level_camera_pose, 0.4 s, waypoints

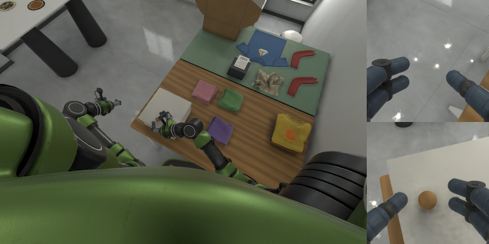R -131 696 282, -53 56 63, 72 -10 69, 44, tips 0 -31 146, 12 30 147, -12 30 147. L -395 687 386, -17 73 66, 98 17 7, 40, tips 0 29 146, 12 -28 146, -12 -28 147. Base. Camera 871, 0 93 36, 100 0 0
R467674321447556563572490569044t500500500i500500500m500500500 L401672346483573566598517507040t500500500i500500500m500500500 B500500500

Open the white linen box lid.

R466678322447556563572490569045t500499500i500501500m500501500 L401672346482573566598517507040
